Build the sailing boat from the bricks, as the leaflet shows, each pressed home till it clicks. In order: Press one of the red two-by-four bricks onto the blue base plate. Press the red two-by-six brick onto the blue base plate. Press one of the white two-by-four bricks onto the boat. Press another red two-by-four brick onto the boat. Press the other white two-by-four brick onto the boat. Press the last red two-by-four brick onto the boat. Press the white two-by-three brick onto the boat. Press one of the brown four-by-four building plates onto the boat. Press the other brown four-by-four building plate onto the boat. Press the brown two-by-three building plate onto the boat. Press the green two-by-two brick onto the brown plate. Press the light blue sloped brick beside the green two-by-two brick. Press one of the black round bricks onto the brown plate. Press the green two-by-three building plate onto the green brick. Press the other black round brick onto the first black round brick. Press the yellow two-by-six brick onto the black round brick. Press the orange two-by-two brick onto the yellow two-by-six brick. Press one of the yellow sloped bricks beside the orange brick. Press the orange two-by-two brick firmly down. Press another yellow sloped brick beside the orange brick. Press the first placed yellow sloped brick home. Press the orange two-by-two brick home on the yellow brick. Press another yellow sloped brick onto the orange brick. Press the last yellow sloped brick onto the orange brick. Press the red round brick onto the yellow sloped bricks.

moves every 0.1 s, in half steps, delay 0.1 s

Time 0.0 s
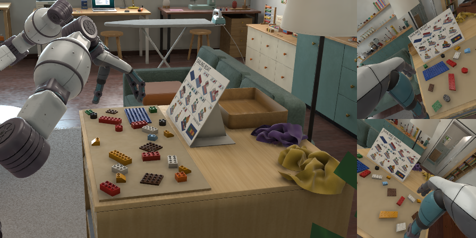C520 R450613624501600501594499533119t521486652i530630654m506630655e404612514 L402618760500600500405500467119t522514652i530370654m506370654e298618815

hold
R500496500 L500496500
R500488500e508502506 L499488498e510504499
R499476498e511500509 L499476498e514500498
R499466498e509490511 L499466498e517492495
R499456498e506478510 L500456500e516482494
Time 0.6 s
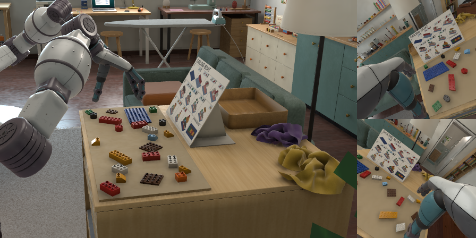C520 R450610624501600501594499533119t521486652i530630654m506630655e406612516 L402614759500600500405500467119t522514652i530370654m506370654e300618815

R498446501e508466512 L500446500e516472494
R498440501e508464515 L500440500e517466493
R500436500499500498500e509462516 L500436500502500499500e520466493
R500450500e506466510 L500450500e513470494
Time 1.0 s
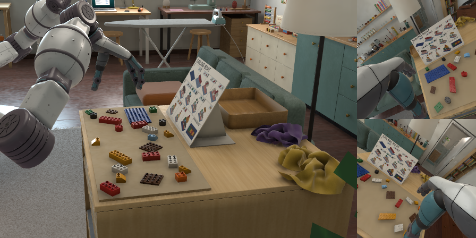C520 R450599624501600501594499533119t521486652i530630654m506630655e407605518 L402603760500600499405500468119t522514652i530370654m506370654e304612814

R500454500e502466509 L500454500e510468494
R500454500e500462506 L500454500e506464495
R500448500e500458506 L500448500e508460493
R500452500e500460506 L499450498e508462493
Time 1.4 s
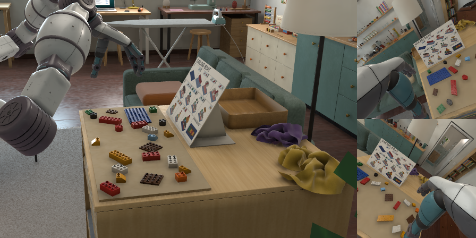C520 R450589624501600500594499533119t521486652i530630654m506630655e408597520 L402593760501600500405501468119t522514652i530370654m506370654e305605812

R500446500e500458506 L500448500e510460494
R500452500e500460506 L500452500e508462493
R498452501e498460504 L500454500e506462495
R498456501502500499500e497462503 L500456500e503464495
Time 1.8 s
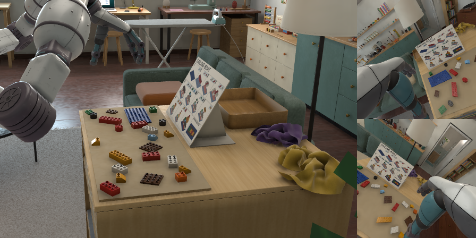C520 R450579623501600500594499533119t521486652i530630654m506630655e408589521 L402583759501600500405501467119t522514652i530370654m506370654e307597811

R500452500e496458501 L500452500e503460495
R500454500e496458501 L499454498e500460494
R500452500e495454504 L499452498e502458493
R500452500e494454502 L500452500e502460493
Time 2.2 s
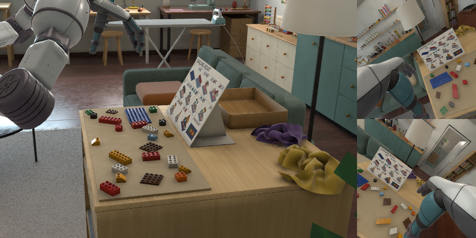C520 R450569624502600501594498533119t521486652i530630654m506630655e407580522 L401574759501600500405501468119t522514652i530370654m506370654e307589810

R500452500e493454501 L501454502e502460493
R500462500e494460502 L500460500e501466492
R500466500e492462499 L500466500e498468491
R503474500498500501500e487462498 L503474500e493470492
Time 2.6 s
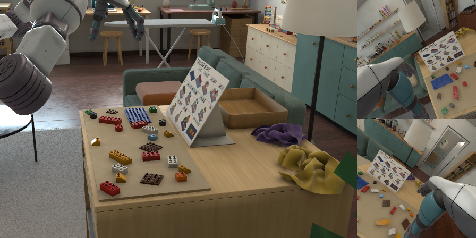C520 R450560624502600501594498533119t521486652i530630654m506630655e405572522 L401565759501600500405501467119t522514652i530370654m506370654e307582809

R503486500e492476499 L503488500e498484491
R504498502e497494503 L503498500500500503500e508500493
Re501506502
R503502500
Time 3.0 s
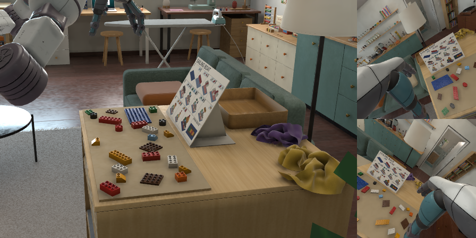C520 R450559624501600500594499533119t521486652i530630654m506630655e404570522 L402563759500600500405500467119t522514652i530370654m506370654e308581807

L500494500
R497496500500500500500 L497496500
L497498500
B500499499
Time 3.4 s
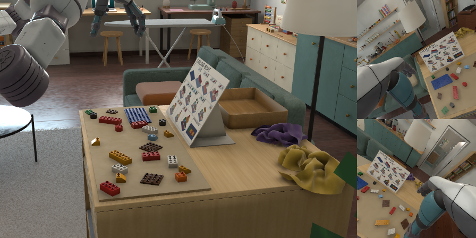C520 R450559624501600500594499533119t521486652i530630654m506630655e405569522 L402563760500600500405500467119t522514652i530370654m506370654e308581807

B499496496
B498490491
B497484485
B496478479
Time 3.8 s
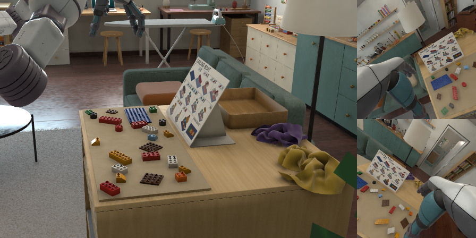C520 R450558620501600500595499532119t521486652i530630654m506630655e403569516 L404563756500600499405500469119t522514652i530370654m506370654e312581803

B495473474
B494469470
B494466467
B493464465
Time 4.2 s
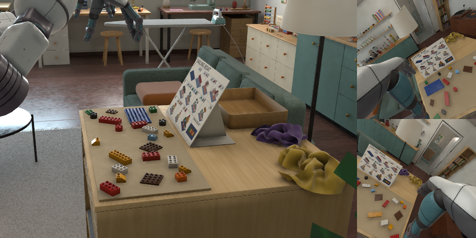C520 R450559595501600500597499524119t521486652i530630654m506630655e394569495 L414563735500600500403500476119t522514652i530370654m506370654e327581788

R499498498 B492462463
B492461462
B492460462
B492461463
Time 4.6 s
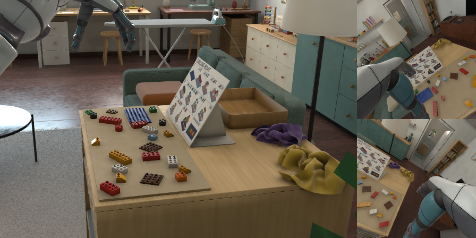C520 R447558562501600500599499514119t521486652i530630654m506630655e380569467 L425563705500600500401500486119t522514652i530370654m506370654e344581767

B493463464
B494466467
B494470470
B495474474
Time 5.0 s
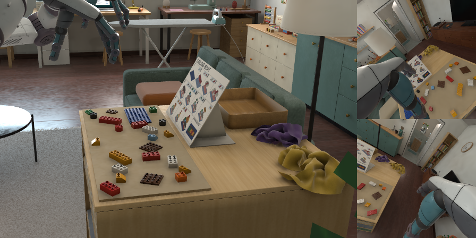C520 R440558531501600500600499505119t521486652i530630654m506630655e366569444 L433563675500600500400500496119t522514652i530370654m506370654e357581746

B496478479
B497483484
B498489490
hold
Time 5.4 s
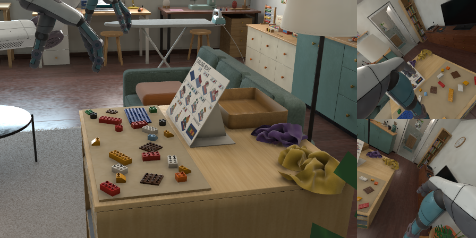C520 R435558513501600500600499499119t521486652i530630654m506630655e357569433 L436563658500600500400500501119t522514652i530370654m506370654e364581734

hold
hold
Lm500501500
Li498500500m500515501
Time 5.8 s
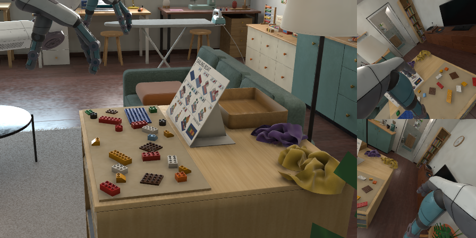C520 R435558514501600500600499499119t521486652i530630654m506630655e357569433 L436563658500600500400500502119t522514652i530370654m506370654e364581734

Li495500500m500553484
Li493500499m502569455
Li494500499m503552446
Lm502521461
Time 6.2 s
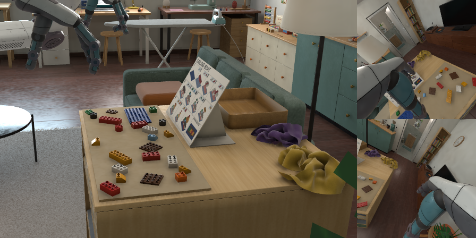C520 R435558513501600500600499499119t521486652i530630654m506630655e357569433 L436563657500600500400500502090t522514652i524371653m507435624e364581734

Lm501505484
Lm500502492
Lm500501495
hold
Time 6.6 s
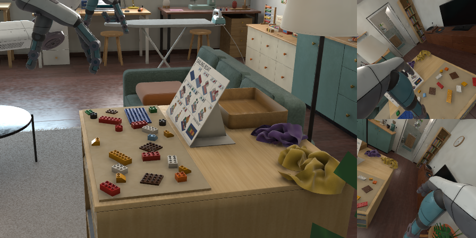C520 R435558513501600500600499499119t521486652i530630654m506630655e357569433 L436563657500600500400500502085t522514652i522371653m508446595e364581734

hold
hold
hold
R499500496 Lt500497501i500510502
R501500489 Lt500494501i500514502
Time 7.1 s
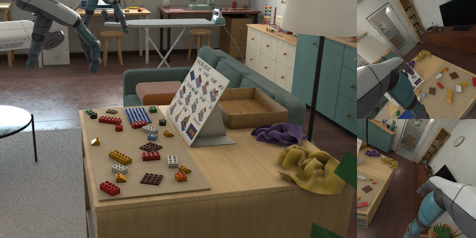C520 R435558513501600500600499499119t521486652i530630654m506630655e357569433 L436563657500600500400500502083t522513652i522373653m508446593e364581734

R500500473 Lt500491501i500515501
R500500457 Lt500490500i500511500
R498500440 Lt500490500i500510500
R499500429 Lt500490500i500510496
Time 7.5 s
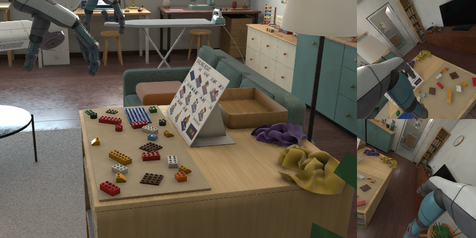C520 R435558505501600500600499499119t521486652i530630654m506630655e352570430 L436563657500600500400500502062t522501653i522391654m508446593e364581734

R499500432500500503500 Lt500489500i501511490
R498500443 L500502500t500490499i502510485
R501500465 L500508500t500490494i502509485e492498507
R501500483 L501518502t501489487i502508491e484492512
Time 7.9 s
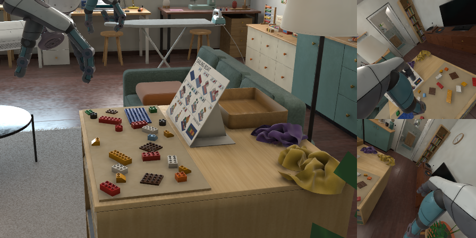C520 R435558494500600500600500499119t521486652i530630654m506630655e345571426 L436563657500600500400500502040t522487652i524406639m508446593e363581735

L501538502500502500500t502489482i501504497e470494521
R499498498 L506560500500504500500t501491486i500503499e466508522
L514584498500512500500t501496493
L524596495500522500500t500497498i500501500
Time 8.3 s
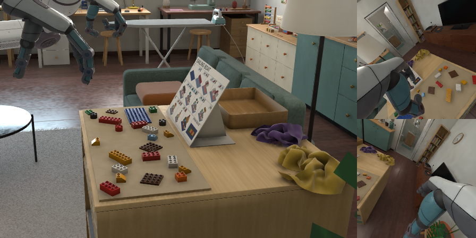C520 R435558493500600500600500499119t521486652i530630654m506630655e344571426 L437572657500600500400500504026t524476634i525411635m508446593e359580738

L537602491500532500500
L546602489499540498500t500498499
L552600486499544498500i500501500
L553602488497546500500t500498500i500500499e498558491
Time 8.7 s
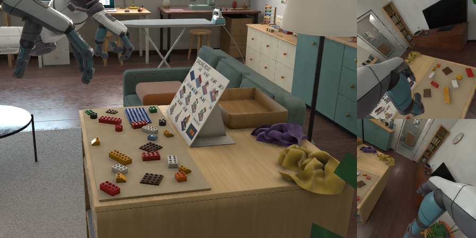C520 R435558493500600500600500499119t521486652i530630654m506630655e344571426 L446594655500600501405499530023t524473633i525412635m508446593e354592740

L555602487497546500500i500500499e504556486
R502502499500498500500 L553604488499546498500i500499500
L555598487499544498500i500500501
R500502500500500500500 L552604486500546500500
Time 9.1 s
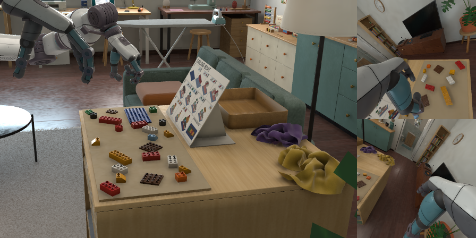C520 R435558493500600500600500500119t521486652i530630654m506630655e344571425 L456614652500600500419500558022t524472633i525412635m508446593e356602736

L553602485500546500500
L552600486499546498500
L552600486499544498500
L552600486499544498500
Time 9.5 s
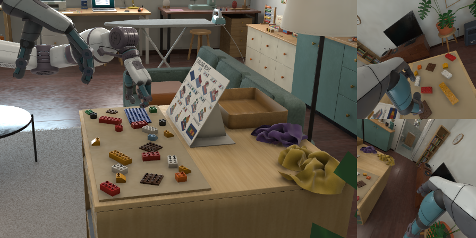C520 R435558493500600500600500499119t521486652i530630654m506630655e344571426 L467634649500600500441500581022t524471633i525412635m508446593e362611728

L552600486500544500500
L550598488500542500500
L543586489502536499500
L535570491502528499500e534514457
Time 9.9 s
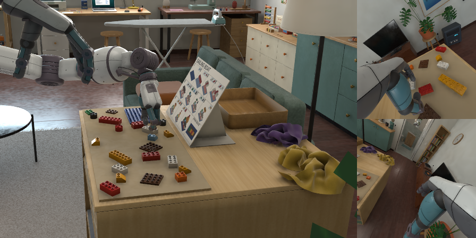C520 R435558493500600500600500499119t521486652i530630654m506630655e344571426 L477653647500600499467501594022t524471633i525412635m508446593e371619716

L519542494502518499500
L509522498502510499500
hold
hold
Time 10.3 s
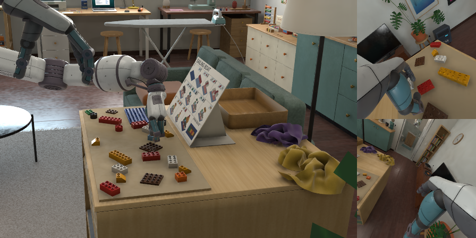C520 R435558493500600500600500499119t521486652i530630654m506630655e344571426 L480659646500600500475500597022t524471633i525412635m508446593e374620713

hold
hold
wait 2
R499498498 L502500499
L500500497
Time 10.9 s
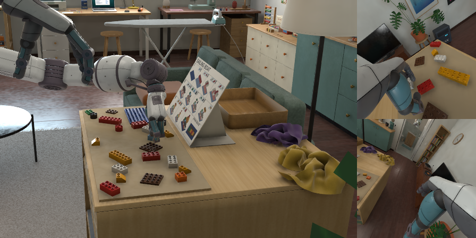C520 R435558493500600500600500499119t521486652i530630654m506630655e344571425 L480659646500600500475500597022t524471633i525412635m508446593e374620713

R499500498
hold
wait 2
L497504497
L493510492
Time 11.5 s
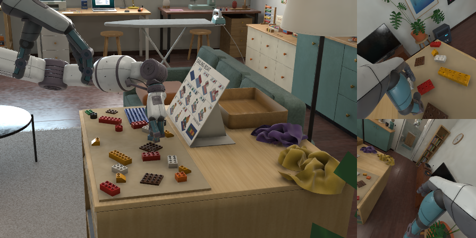C520 R435558493500600500600500499119t521486652i530630654m506630655e344571425 L480659645500600500475500597022t524471633i525412635m508446593e374620713

L484524482
L476536476
L480544480
L491540489
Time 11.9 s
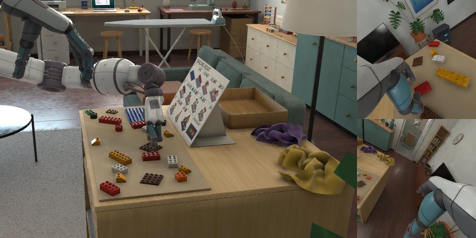C520 R435558493500600500600500499119t521486652i530630654m506630655e344571425 L476665642500600500475500597022t524471633i525412635m508446593e372623713

L497530497
R502500499 L500518500
L501508502
hold
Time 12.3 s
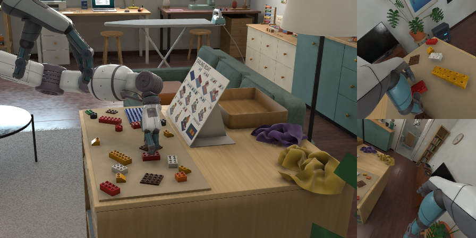C520 R435558493500600500600500499119t521486652i530630654m506630655e344571425 L476670641500600500475500597022t524471633i525412635m508446593e371625712

hold
hold
Lt500497500i500504500
Lt500493500i501507500
Lt500490500i501510500
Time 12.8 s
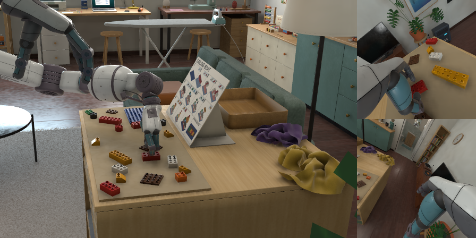C520 R435558493500600500600500499119t521486652i530630654m506630655e344571425 L476670641500600500475500597019t524470633i525414636m508446593e371625712

Lt500491500i501505500
Lt500493500i500505500
Lt500505499i500502499
Lt500501498i501507497m500500497
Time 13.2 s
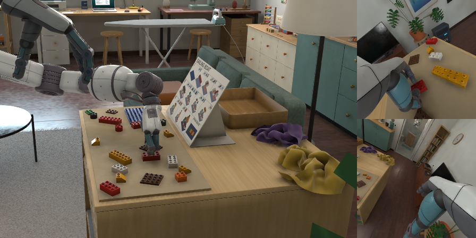C520 R435558493500600500600500499119t521486652i530630654m506630655e344571425 L476670641500600500475500597005t524460633i526422636m508446593e371625712

Lt500503500i500502500m500499500
Lt500498501i500501501
Lt500497501
Lt501496499i501503499m500500499
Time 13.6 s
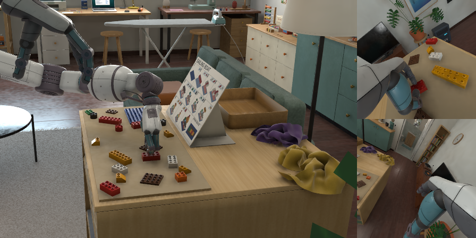C520 R435558493500600500600500499119t521486652i530630654m506630655e344571425 L476670641500600500475500597007t524462633i527425635m508445593e371625712

Lt501492496i501508496m500501496
Lt500498500i500499500m500501500
Lm500500502
L500498500
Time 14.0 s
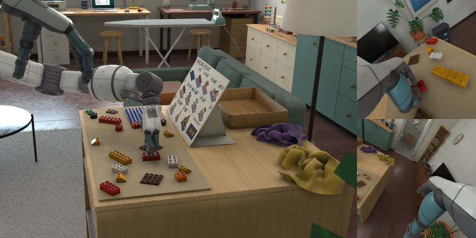C520 R435558493500600500600500499119t521486652i530630654m506630655e344571425 L476670641500600500475500597000t525457632i527428634m508446591e371625712

L500492500
L498474510498496501500
L496450522498490501500
L491434550500478500500
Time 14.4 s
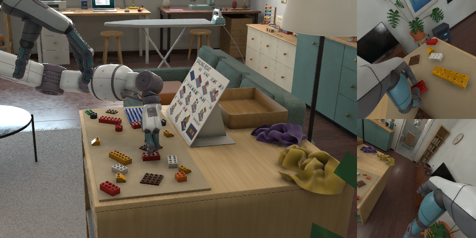C520 R435558492500600500600500499119t521486652i530630654m506630655e344571425 L475667642500600499473500596002t524458633i527425635m508446593e370624714

L485430577502466499500
L479446603500454500500e432462581
L475466620500446500500
L475486629500442500500
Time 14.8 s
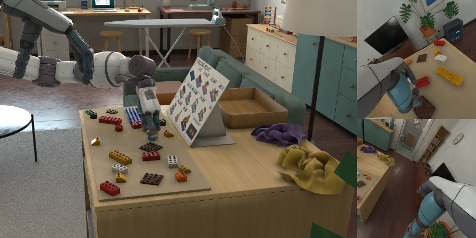C520 R435558492500600500600500499119t521486652i530630654m506630655e344571425 L472655658500600500450500587002t524458633i527425635m508446593e358617729

L475496629500442500500
L473500627500442500500
L473500627499442498500
L473500627500444497500
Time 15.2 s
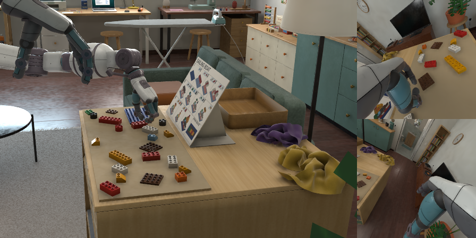C520 R435558493500600500600500499119t521486652i530630654m506630655e344571425 L467654684499600500420499560002t524458633i527425635m508446593e341611742

L475500629502444499500e425452547
L475502629502442499500e432450541
L475506629500442500500e437454534
L475518626500442500500e443462526
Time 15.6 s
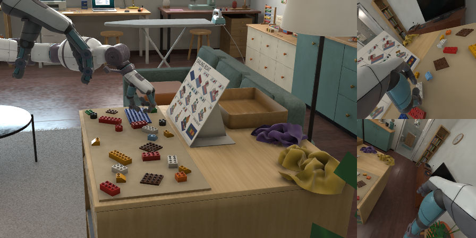C520 R435558493500600500600500499119t521486652i530630654m506630655e344571425 L462654710500600499403500524002t524458633i527425635m508446593e326602750

L476536625503444500500
L477550613503450500500
L480558592503458500500
L486546566502470499500
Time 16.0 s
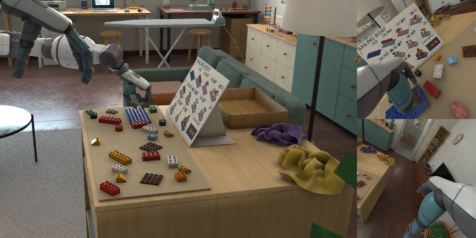C520 R435558492500600500600500499119t521486652i530630654m506630655e344571425 L458662733500600499401500487002t524458633i527425635m508446593e319597753

L492532536502482499500
L498516515
L498506504503498500500
hold
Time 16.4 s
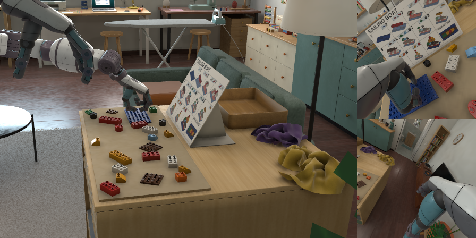C520 R435558493500600500600500499119t521486652i530630654m506630655e344571425 L456667740500600499403500476002t524458633i527425635m508446593e318598753

hold
hold
hold
L502498493500502500500t500502500i500499500
L505494485500506500500t500506500i499495500
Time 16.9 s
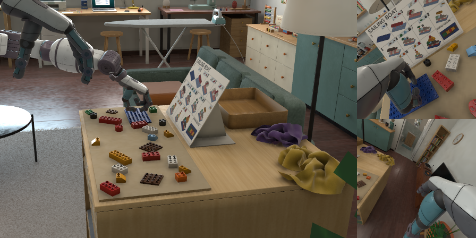C520 R435558493500600500600500499119t521486652i530630654m506630655e344571425 L456667740500600500403500476003t524458633i527424635m508446593e318598753

L510486462500518500500t500509501i499492500
L516480436498530501500t500511501i498490500
L523478405498544501500t500509502i499492500
L529482384498554501500t500505500
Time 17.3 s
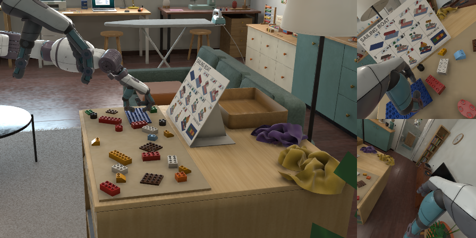C520 R435558493500600500600500499119t521486652i530630654m506630655e344571425 L459664729500600500400500495020t524470634i525414635m508446593e321600752

L531490372500560500500t500502499e550532478
L531496366500562500500
L531500366498562501500
L533500365498562501500
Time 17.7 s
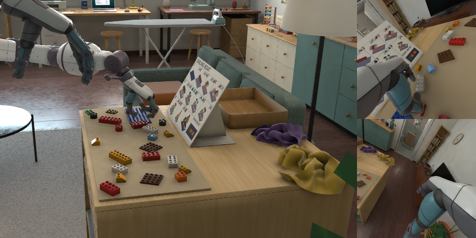C520 R435558493500600500600500499119t521486652i530630654m506630655e344571425 L465662703500600501407500536022t524472633i525412635m508446593e332608746

L531502366498562501500
L532502363498562501500
L531500366498562501500e592534435
L531500366498562501500e597528428
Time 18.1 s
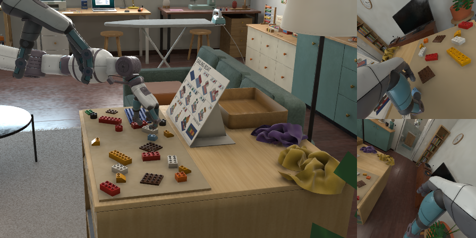C520 R435558493500600500600500499119t521486652i530630654m506630655e344571425 L471662676500600500430500572022t524472633i525412635m508446593e349617735

L531500369498560501500e597524420
L530500373498558501500e595522414
L527498391498550501500e582512420
L520500413500540500500
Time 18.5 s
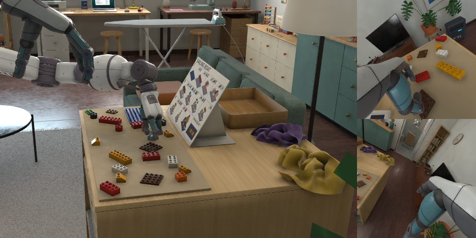C520 R435558492500600500600500499119t521486652i530630654m506630655e344571425 L477662651500600500464500593022t524472633i525412635m508446593e368621719

L512500447500524500500
L504500475500512500500
L502500493
hold
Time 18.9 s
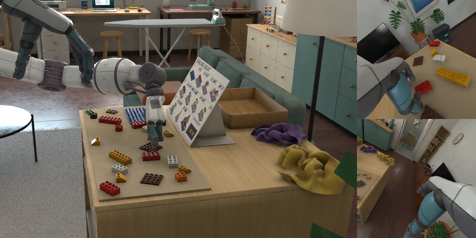C520 R435558492500600500600500499119t521486652i530630654m506630655e344571425 L478662644500600500475500597022t524472633i525412635m508446593e373621713

L500500500
hold
hold
L499504498
